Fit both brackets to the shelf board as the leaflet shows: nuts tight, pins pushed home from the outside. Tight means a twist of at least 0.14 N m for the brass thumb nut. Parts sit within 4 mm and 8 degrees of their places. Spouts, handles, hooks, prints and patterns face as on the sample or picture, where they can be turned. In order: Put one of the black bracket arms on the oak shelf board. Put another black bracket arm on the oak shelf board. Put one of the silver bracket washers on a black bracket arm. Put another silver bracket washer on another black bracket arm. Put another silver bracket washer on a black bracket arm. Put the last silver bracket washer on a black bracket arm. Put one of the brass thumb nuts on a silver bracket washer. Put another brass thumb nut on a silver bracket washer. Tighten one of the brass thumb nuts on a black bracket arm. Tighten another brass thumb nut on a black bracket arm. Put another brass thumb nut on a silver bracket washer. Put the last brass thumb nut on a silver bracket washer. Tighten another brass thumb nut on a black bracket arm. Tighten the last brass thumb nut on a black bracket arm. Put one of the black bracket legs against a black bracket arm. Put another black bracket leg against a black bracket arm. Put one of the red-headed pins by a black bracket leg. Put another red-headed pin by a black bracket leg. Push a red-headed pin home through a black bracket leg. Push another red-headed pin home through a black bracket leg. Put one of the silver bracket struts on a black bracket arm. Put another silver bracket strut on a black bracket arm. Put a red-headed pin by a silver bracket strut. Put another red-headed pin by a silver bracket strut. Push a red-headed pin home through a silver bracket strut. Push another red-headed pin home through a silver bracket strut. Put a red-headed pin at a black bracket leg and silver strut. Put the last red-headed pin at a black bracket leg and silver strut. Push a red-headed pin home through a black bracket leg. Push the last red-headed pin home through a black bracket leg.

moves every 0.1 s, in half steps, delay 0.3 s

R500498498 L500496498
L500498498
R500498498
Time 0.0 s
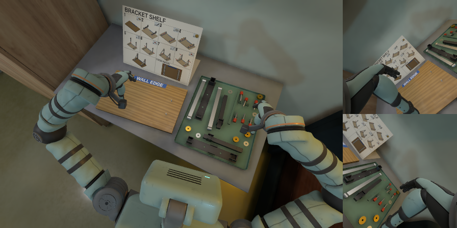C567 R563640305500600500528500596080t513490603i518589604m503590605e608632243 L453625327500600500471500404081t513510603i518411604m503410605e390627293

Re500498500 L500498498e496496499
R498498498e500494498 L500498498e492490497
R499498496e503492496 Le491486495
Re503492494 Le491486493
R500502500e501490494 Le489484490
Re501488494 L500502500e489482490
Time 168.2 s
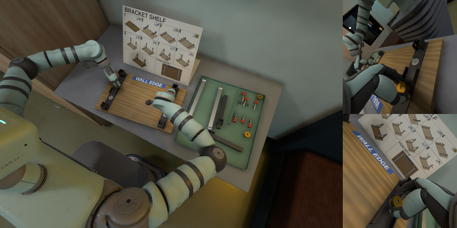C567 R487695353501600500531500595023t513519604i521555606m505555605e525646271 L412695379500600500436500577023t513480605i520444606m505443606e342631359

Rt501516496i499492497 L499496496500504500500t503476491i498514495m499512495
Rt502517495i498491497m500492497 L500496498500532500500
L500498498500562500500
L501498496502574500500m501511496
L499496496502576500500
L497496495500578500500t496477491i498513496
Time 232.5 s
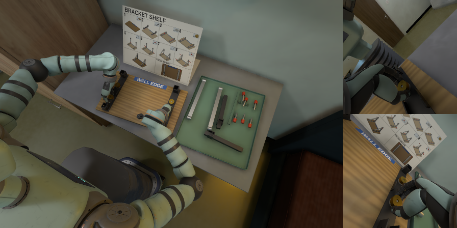C567 R481695332499600500550500586018t510523604i521554605m505554605e506669248 L408695360501600499540500592018t516476604i519444605m504448604e355629355

R500498500500538502500t511520493 L498496498502522500500
R500498498500566500500 L498498498500538502500t492481494m501505498
R498498498500550500500 L496498499500528502500
R498498500500520500500 L498496500500512500500
Rt513521493m500493497 Lt491481492
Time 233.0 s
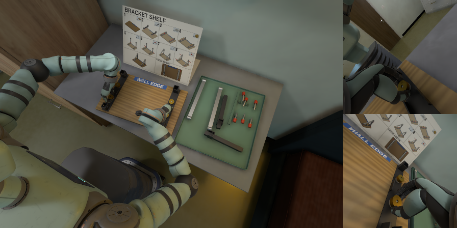C567 R481695332499600500566501575018t509523604i520554605m505553605e502672250 L408695360501600500549500587018t516477604i519444605m504448604e356629355

hold
Rt511516496i498492498m500495498 Lt495486496i500509498m500503499
Rt504506499i499497499m500498499 Lt497495499i500503499m500501499
Rt500499500i500501500m500501500 Lt500500501i500499500m500499500
Rt500499500i500502500m500501500 Lt500501500i500499500m500498500
R498498498500502500500t501498500i500502500m500502500 Lt499501500i500498500m500497500
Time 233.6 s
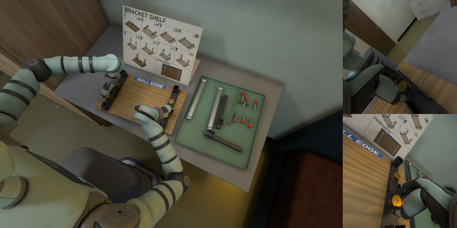C567 R481695332499600500576500565018t509523604i521554605m505553605e494676253 L408695360500600499557500582019t516477604i519444605m505448604e359629355

Rt501498500i500502500m500503500 Lt499502500i500498500m500497500
Rt502495500i500506500m500507500 L498498498t498505500i500494500m500493501
Rt503495500i499505500 Lt497505500i500496500m500492501
Rt503497500m500505500 Lt497503500i500498500m500494501
R500496498t503500500i499501500 Lt498500500
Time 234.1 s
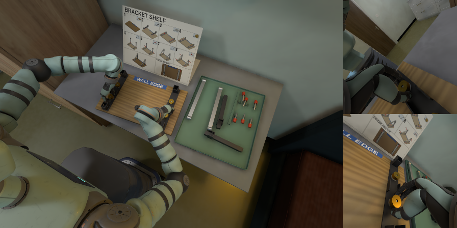C567 R481695332500600500577500564024t508520604i521557605m505555605e494676253 L407695360500600499557500582025t516480605i519441605m505445604e359629355

Li501501500
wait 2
R496486499500490500500 L498486500502490500500
R494476499500474500500 L495476503502474500500
R496480499500444500500 L496480501500444500500
R498492500500418500500 L498490500500416498500
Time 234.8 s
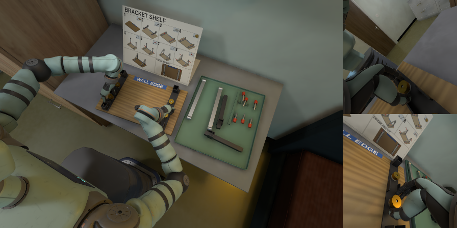C567 R481695332500600500577500564032t512517604i520562605m505561605e494676253 L407695360500600499557500582032t513483605i520439606m505438605e359629355

R498496498500404500500 L498496498500404500500
R499496496500402500500 L498498498498402500500e430500495
R500496498500402502500 L498498498500402498500
R500496498500400502500 L498498500500402498500
R500494498502402502500e524462504 L498498500500402498500
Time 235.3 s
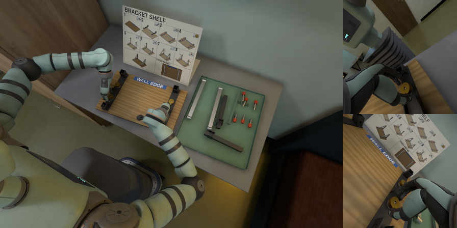C567 R480692332501600499530501596032t513517604i520562605m505561605e510666248 L407692360500600501502499600032t513483605i520439606m505438605e347627355

R500496498502402502500 L498498498500402498500
R500496500500402502500e498480540 L498496498500402498500
R500498500500406502500 L498500498500406498500
R500508500500426502500 L500508498500428498500e477474492
R500516500500452500500 L501514496498454498500e494486499
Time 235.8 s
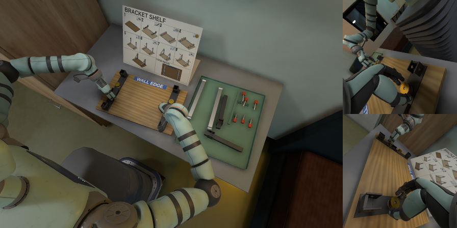C567 R481692332501600500441501581032t513517604i520562605m505561605e520655246 L407692361499600501421499562032t513483605i520439606m505438605e327625351

R500510498500476500500 L501510496498478498500
hold
hold
Rt500503500i500497500m501498500 L499498496502500500500t499496500i500504500m500503500
Rt500505500i500495500m501496500 Lt499494500i500506500m500505500
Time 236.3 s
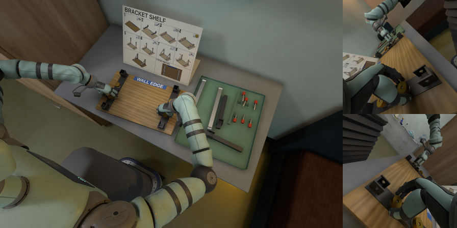C567 R481695332500600500406500535032t513517604i520562605m505561605e517653256 L407695361500600500400500509032t513483605i520439606m505438605e320620349

Ri500495500 Lt500494500i500506500m500505500
Rt500504500i500495500m500496500 Lt500494500i500506500m500506500
Rt500504500i500495500m500496500 Lt500499500i500506500m500506500
Rt500499500i500499500m500496500 Lt500500499i500501499m500506499
Rt500503499i500498499m500499499 Lt501490497i499505498m500503498
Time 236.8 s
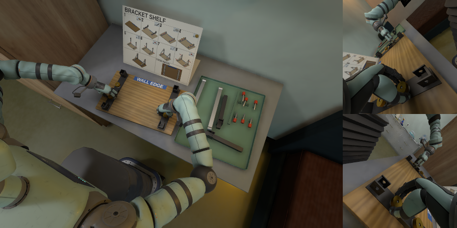C567 R481695332500600500406500535025t513521604i520558605m506558605e517653256 L407695360500600500400500509024t513479605i520444606m505442606e320619349

Rt501511497i499494498m499496498 Lt502481495i498508498m500505497
Rt502519494i498490497m499493497 Lt502475492i498511497m500508496
Rt502520494m499492497 Lm500509496
R500496498502506500500i499490497 L500496498500506500500
R500498498500538500500 L500498498500536502500t503478493
R498498498500572500500i499489497 L500498498500570502500t503481494i498510497m500508497
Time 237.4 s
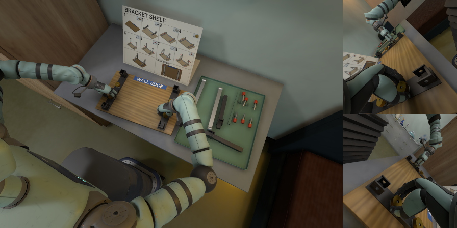C567 R481695332500600499406501535020t512523604i520555605m505556604e517653256 L407695360500600500400500509020t513478605i520446606m505445605e320619349

R498498498500588500500 L501498496500588500500t501485496i498509497m500506498
R500498498502590500500e500518462 L501498496500592500500t498484495i499511497
R500498500502590500500t510518494i497492497m500491497 L499498496500594500500t494482494i499512496
R502496500502586500500t514518495i497493498 L497498495500586500500t491481493i499515495m500504498
R504496501500556500500 L497498495500554500500t489481493m501504498
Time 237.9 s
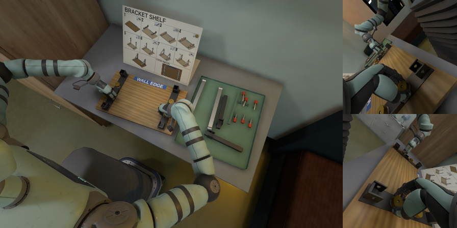C567 R481695332500600499431501572018t507524603i521553605m505556604e519655248 L407695361500600500413500550019t518477605i520444606m505447604e325625351

Rm499487495 L496496497502522502500t488482494i498516495m501505498
R502498498500504498500 L496496497502506502500t487482494m501504498
hold
Rt512517494 Lt485482493
Rt510513496i498495498m499490496 Lt492487496i498512497m501503499
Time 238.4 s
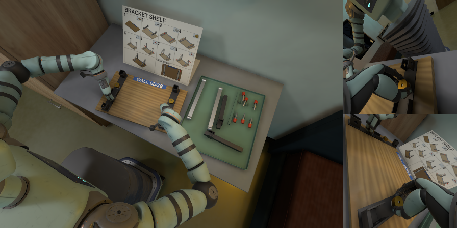C567 R480695332499600500481500598018t508525603i521552605m505558605e517659244 L407695360501600500455501589016t522474604i521443606m504449604e337629354

Rt503505499i499498499m500497499 Lt496496499i499504499m500501500
Rt500499500i500501500m500501500 Lt500501500i500499500m500499500
Rt500499500i500502500m500501500 Lt499502500m500498500
Rt500498500i500502500m500501500 Lt499502500i500499500m500497500
Rt501498500i500502500m500502500 Lt499503500i500499500m500497500
Rt501494500i500507500m500504500 Lt498506500i500496499m500493500
